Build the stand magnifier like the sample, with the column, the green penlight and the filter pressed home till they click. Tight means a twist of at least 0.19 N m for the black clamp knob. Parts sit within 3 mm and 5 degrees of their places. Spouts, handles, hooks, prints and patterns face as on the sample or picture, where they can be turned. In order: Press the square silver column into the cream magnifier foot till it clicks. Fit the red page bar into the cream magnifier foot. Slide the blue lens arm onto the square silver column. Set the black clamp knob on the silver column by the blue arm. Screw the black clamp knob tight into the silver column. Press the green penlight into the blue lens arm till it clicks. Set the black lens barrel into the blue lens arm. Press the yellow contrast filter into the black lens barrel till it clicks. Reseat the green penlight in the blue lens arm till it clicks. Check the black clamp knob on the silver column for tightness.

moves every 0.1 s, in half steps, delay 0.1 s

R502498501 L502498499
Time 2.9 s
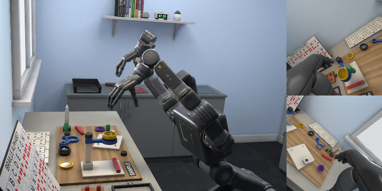C515 R488585676500600500407500462096t515488623i521606624m504606625r487607622l472604602e509590742 L488596569500600500593500538096t515512623i521394624m504394625r487393622l472396602e568594550

R504492501 L504490501
R507478502e504484501 L507476502501500502500e488500502
R511464503499500502500e507468502 L509462503499500502500e484492503
R511454503e507460502 L509452503e488478508
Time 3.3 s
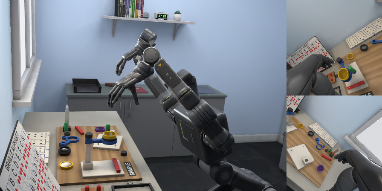C515 R489580676500600499407499462096t515488623i521606624m504606625r487607622l472604602e511587742 L489591570499600500593501538096t515512623i521394624m504394625r487393622l472396602e566593551

R507448502e503458495 L507446504e488470516
R502442501e503454489 L502444501500500500500e487466521
R500452500e502460493 L500452500e493468517
R499460498501500502500e501464498 L499460498e498468513
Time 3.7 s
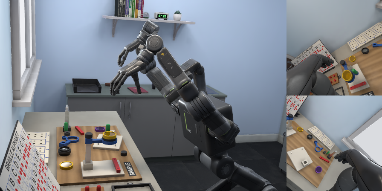C515 R490569677499600499407499462096t515488623i521606624m504606625r487607622l472604602e512577741 L490580570499600500593501538096t515512623i521394624m504394625r487393622l472396602e564586555

R502460499e504462499 L502460499e502466512
R502460499e506462498 L502460499e500466513
R502460499e505464496 L502460499e498468513
R500460500e503464497 L500462500e498468515
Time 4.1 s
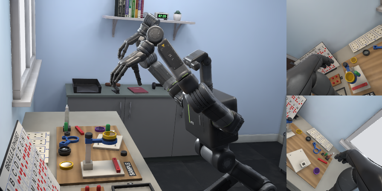C515 R490560677499600499407498462096t515488623i521606624m504606625r487607622l472604602e513568741 L490571570499600500593501538096t515512623i521394624m504394625r487393622l472396602e564578558

R499462498e504464499 L500464500e500468513
R499460498499500498500e505462496 L499460498e498466515
R499462498e503464497 L499462498e496468516
R498462499e503464495 L498464499e494470516
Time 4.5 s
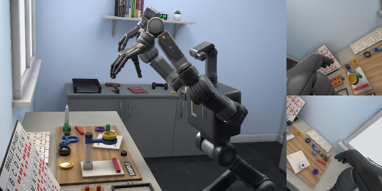C515 R489552676500600499407499462096t515488623i521606624m504606625r487607622l472604602e514560740 L489563570499600500593501538096t515512623i521394624m504394625r487393622l472396602e564570561

R498466499e501468498 L498468499500500500500e494474516
R498478499502500499500e500474500 L499478498e493482511
R498490499e498486501 L499492498502500499500e490498507
R499498498 L499500498e489504505
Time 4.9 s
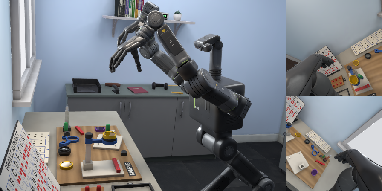C515 R488547676500600500408500462096t515488623i521606624m504606625r487607622l472604602e514554740 L488558569500600501593500538096t515512623i521394624m504394625r487393622l472396602e563567563

hold
hold
L505492503498500501500
hold
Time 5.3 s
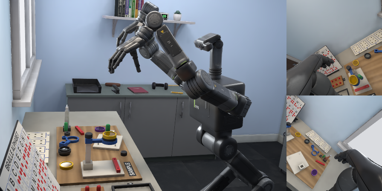C515 R488547676500600500407500462096t515488623i521606624m504606625r487607622l472604602e514555740 L488559569500600501593500538096t515512623i521394624m504394625r487393622l472396602e562567564

B505497501
B515489504
B528480507
B538473509
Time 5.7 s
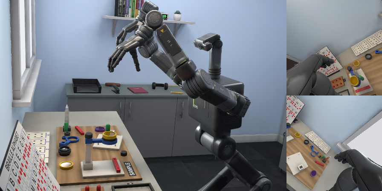C515 R483546676499600500408499461096t515488623i521606624m504606625r487607622l472604602e506555740 L484558569499600500592501539096t515512623i521394624m504394625r487393622l472396602e556567565

B543469510
B542470509
B536474508
B525482506
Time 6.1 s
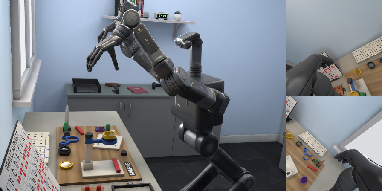C515 R457548678501600500409501459096t515488623i521606624m504606625r487607622l472604602e482555742 L461560572501600500591499541096t515512623i521394624m504394625r487393622l472396602e537567569

B512491504
hold
hold
hold
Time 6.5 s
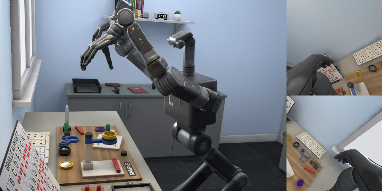C515 R457546678499600500409500458096t515488623i521606624m504606625r487607622l472604602e479554743 L461558571500600500591500542096t515512623i521394624m504394625r487393622l472396602e535567568

hold
hold
hold
hold
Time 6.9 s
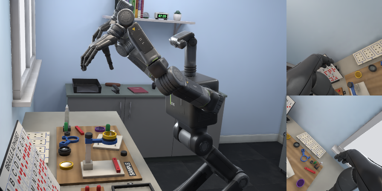C515 R454548678500600500409500458096t515488623i521606624m504606625r487607622l472604602e478555743 L459559571500600500591500542096t515512623i521394624m504394625r487393622l472396602e534567569

hold
hold
hold
R501500496
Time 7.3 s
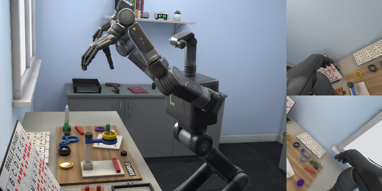C515 R456547678500600500409500458096t515488623i521606624m504606625r487607622l472604602e478555743 L460559571500600500591500542096t515512623i521394624m504394625r487393622l472396602e534567569

R504500486495498497500
R510498472487496491500e499500496
R518496455477496486500e501496498
R525492438469494480500e501496496
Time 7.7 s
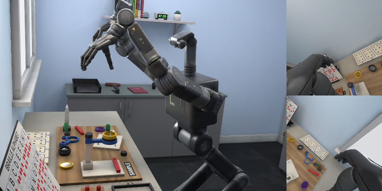C515 R457547671506599491410502456096t515488623i521606624m504606625r487607622l472604602e478554742 L460559571500600500591500542096t515512623i521394624m504394625r487393622l472396602e534567569

R534488425462494472500e500496492
R541482413455496461500e502494491
R550470408450498452500e501496489
R555454406445500441500e502494491
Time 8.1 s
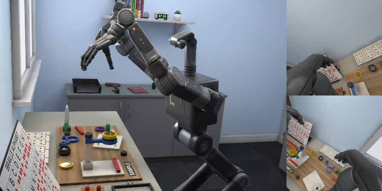C515 R467543652533586461414512451096t515488623i521606624m504606625r487607622l472604602e479553740 L460559571500600500591500542096t515512623i521394624m504394625r487393622l472396602e534567569

R556434408442504432500e501494489
R550416416443508421500e498498486
R538400426442510411500e498498488
R519388440443510402500e501494489
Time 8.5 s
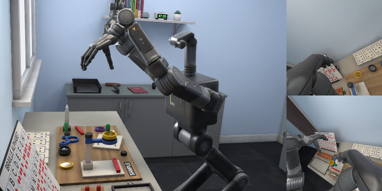C515 R478524632567532432426537445096t515488623i521606624m504606625r487607622l472604602e479552737 L460559571500600500591500542096t515512623i521394624m504394625r487393622l472396602e534567569

R497382455449510399500e501496489
R474380468452512395500e500496487
R452388481454512395500e501496489
R434402495457510398500e502496491
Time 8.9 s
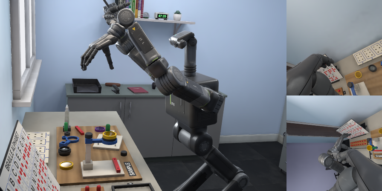C515 R473496624555455429461561431096t515488623i521606624m504606625r487607622l472604602e479550734 L460559571500600500591500542096t515512623i521394624m504394625r487393622l472396602e534567569

R422420505461508405500e499498490
R417436510465508412500e499498490
R421454513471506423500e500498492
R431468514475506437500e500498492
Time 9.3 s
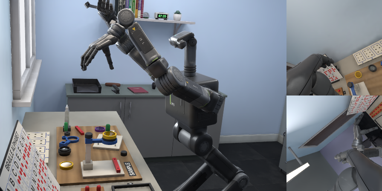C515 R453481626508417445497555417096t515488623i521606624m504606625r487607622l472604602e480549732 L460559571500600500591500542096t515512623i521394624m504394625r487393622l472396602e534567569

R443480513481504449500e500498494
R459488510485502465500e501498496
R477492507490502480500e499500496
R493498504495502491500e499502498
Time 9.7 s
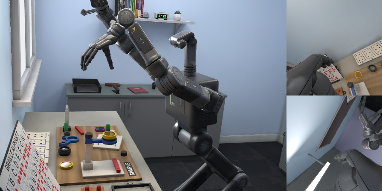C515 R442478628482413454509545411096t515488623i521606624m504606625r487607622l472604602e480549731 L460559571500600500591500542096t515512623i521394624m504394625r487393622l472396602e534567569

R501498502e499500498
Re499500498
hold
hold
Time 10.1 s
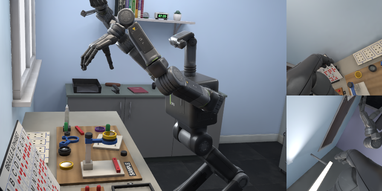C515 R442478629481413455509544411096t515488623i521606624m504606625r487607622l472604602e480549731 L460559571500600500591500542096t515512623i521394624m504394625r487393622l472396602e534567569

hold
hold
R507496502
hold
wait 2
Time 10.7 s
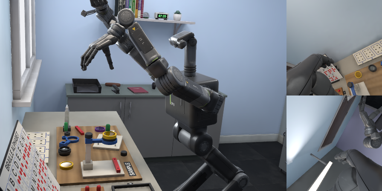C515 R442477629481413455509544411096t515488623i521606624m504606625r487607622l472604602e480549732 L460559571500600500591500542096t515512623i521394624m504394625r487393622l472396602e534567569

hold
R501496502499500498500
R494494502498502494500
R485492505494504487500
R473492508487506479500
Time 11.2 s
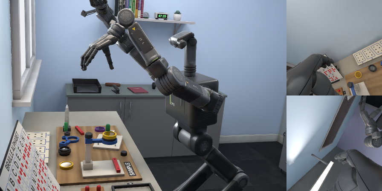C515 R440477629476413457510542410096t515488623i521606624m504606625r487607622l472604602e480548731 L460559571500600500591500542096t515512623i521394624m504394625r487393622l472396602e534567569

R458494513483508472500
R448496514479508465500
R439498518476510455500
R432508523472514450500
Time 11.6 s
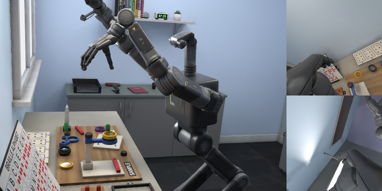C515 R427477632450418472513525404096t515488623i521606624m504606625r487607622l472604602e480548729 L460559571500600500591500542096t515512623i521394624m504394625r487393622l472396602e534567569

R425518529469516445500
R419536531467518439500
R419552535465520433500
R423568536464522429500
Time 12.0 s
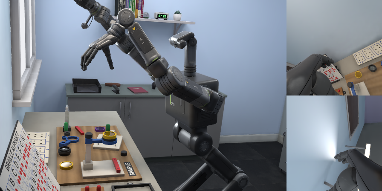C515 R408485640416446499504496400096t515488623i521606624m504606625r487607622l472604602e479548725 L460559571500600500591500542096t515512623i521394624m504394625r487393622l472396602e534567569

R432582539464526427500
R445598540465528427500e499498475
R460610539465532427500e503496476
R478618538467534426500e500498473
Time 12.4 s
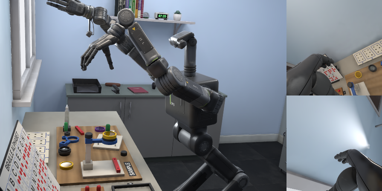C515 R394509649403501526475475406096t515488623i521606624m504606625r487607622l472604602e479548721 L460559571500600500591500542096t515512623i521394624m504394625r487393622l472396602e534567569

R494620537463534426500e499500477
R501614539449534428500e502498487
R508604539436536434500e501498498
R515594537435540438500e502498501
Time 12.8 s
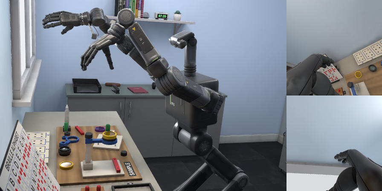C515 R394537658429561536437468429096t515488623i521606624m504606625r487607622l472604602e479548719 L460559571500600500591500542096t515512623i521394624m504394625r487393622l472396602e534567569

R522580533441542443500e502498499
R528566525447542449500e502498499
R529556520453542454500e502498499
R530546518460540458500
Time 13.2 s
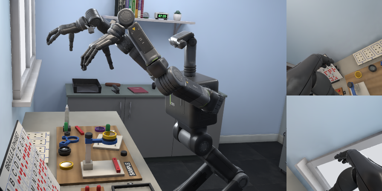C515 R401554663470593520409478466096t515488623i521606624m504606625r487607622l472604602e480548720 L460559571500600500591500542096t515512623i521394624m504394625r487393622l472396602e534567569

R530536516466536464500e498500499
R524528511475530472500e502498499
R522518510481526479500e501498498
R517512507487518483500e501500496
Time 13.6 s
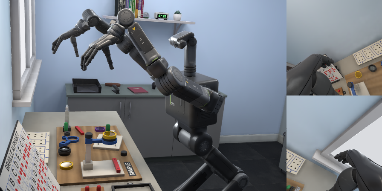C515 R407562665495600504400495492096t515488623i521606624m504606625r487607622l472604602e480547721 L460559571500600500591500542096t515512623i521394624m504394625r487393622l472396602e534567569

R512506505493512490500
R507500502496506495500
hold
hold
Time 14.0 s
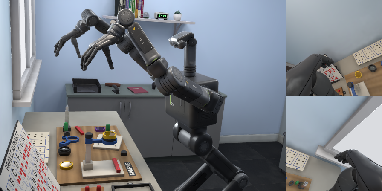C515 R408563666500600500400500497096t515488623i521606624m504606625r487607622l472604602e480547721 L460559571500600500591500542096t515512623i521394624m504394625r487393622l472396602e534567569

hold
Rr500498500
Ri501500500m501500500r500475500l501490505
Ri502500500m502500500r501445484l504460505
Ri502500500r502442458l507438483
Rr502464447l506450456
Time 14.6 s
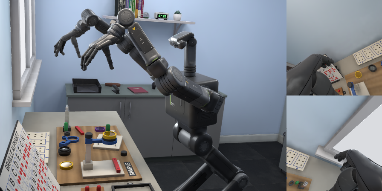C515 R408563665500600500400500497096t515488623i523605624m506606625r488551603l476560605e480547721 L460559571500600500591500542096t515512623i521394624m504394625r487393622l472396602e534567569

Rr501489464l503478457
Rr501499486l500499478
Rr500501497l500500494
R502504501t500503501i500494501m500497500r500500498l500500496
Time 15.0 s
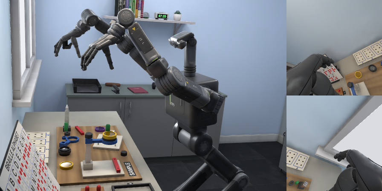C515 R408563665500600500400500497096t515488623i523606624m506606625r490540567l478539563e480547721 L460559571500600500591500542096t515512623i521394624m504394625r487393622l472396602e534567569

R502528501t500509501i500488501m500491500r500500499
R502554501t500512501i501486501m500488500
R502582501t500512500i501488500m500488500
R502600501t500511500i500489500m500488500e482530543
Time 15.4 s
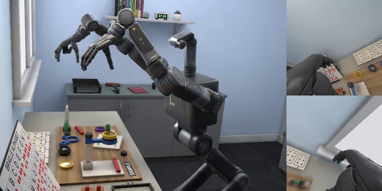C515 R408574665500600500400500497077t515500624i524590626m506594625r490540566l478539560e478551727 L460559571500600500591500542096t515512623i521394624m504394625r487393622l472396602e534567569

R502604501t500512500i500489500m500488500e484530536
R502606499500498500500t500514500i500489500m500488500e482534530
R502606499t500512500i500489500m500488500e480538525
R502604499t500510500i500495500m501489500e482536516
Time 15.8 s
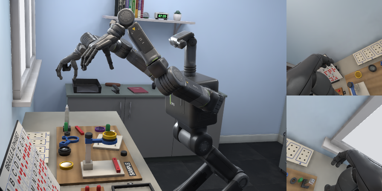C515 R408598665500600500400500496046t515516624i524576626m506578625r490540566l478539560e474558734 L460559571500600500591500542096t515512623i521394624m504394625r487393622l472396602e534567569

R502606501t500502500i500496500m501495500
R502598499t500502500m500497500
R502578499t500500499
R504554501t500506499i500496499m500496499r500500499l501501499
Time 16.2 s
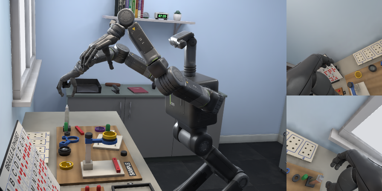C515 R408619665500600500400500496037t515520624i524572626m506572625r490540566l478539560e470566737 L460559571500600500591500542096t515512623i521394624m504394625r487393622l472396602e534567569

R504526501t500502500i500499500m500499500r500500499
Rt500503500i500498500m500498500
R502496499t500499500i500502500m500501500r500500501
Rm500501500
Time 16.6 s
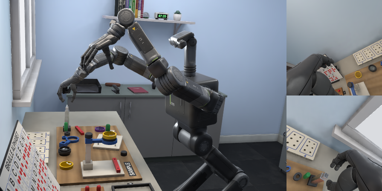C515 R408623665500600500400500496032t515523624i524570625m506570625r490540566l479539559e470568737 L460559571500600500591500542096t515512623i521394624m504394625r487393622l472396602e534567569

hold
hold
R500496500
hold
hold
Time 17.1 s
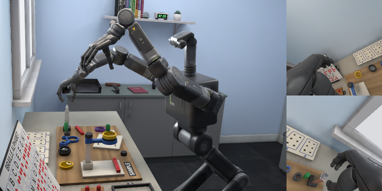C515 R408623665500600500400500496034t515522624i524572625m506571625r490540566l479539559e470568737 L460559571500600500591500542096t515512623i521394624m504394625r487393622l472396602e534567569

R502500499
R502510499t500501500m500499500e498500494
R502524499t500506499i499497499m500497499r500500498l500500499e497506497
R504536499t500501500i500499500m500499500r500500499l500499500e495512497
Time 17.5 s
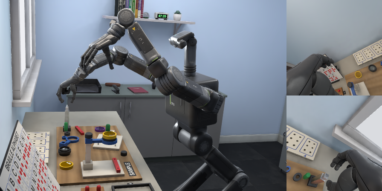C515 R408625665500600500400500496032t515524624i524571625m506570625r490540566l479540559e469568737 L460559571500600500591500542096t515512623i521394624m504394625r487393622l472396602e534567569

R502544501t500506500i500497500m500497500r500500499l500500499
R502546501t500498501i500500501m500501501r500500501l500500501
R502544499t500503500i500499500m500499500
R504536499t500497500i500501500m500502500
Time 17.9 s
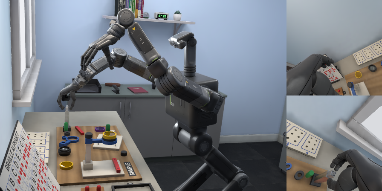C515 R408636665500600500400500496029t515526624i524569625m506569625r490540566l479539559e468572737 L460559571500600500591500542096t515512623i521394624m504394625r487393622l472396602e534567569

R502526499
R502512501
hold
hold
